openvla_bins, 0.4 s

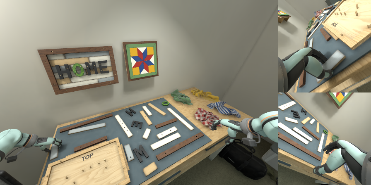R 377 197 440, 0 84 54, -17 -53 83, 58, tips 13 4 105, 18 75 106, 3 75 105. L -515 343 575, 1 84 55, -85 30 -43, 30, tips 13 -18 104, 18 -60 105, 3 -60 105. Base. Head 0 27. Camera 622, 0 -84 -54

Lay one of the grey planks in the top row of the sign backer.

128 128 128 128 128 128 184 128 128 128 128 128 128 128 128 128 128 122 124 128 128 128 48 128 128 128 128 128 128 128 128 128 128 128 128 128 128
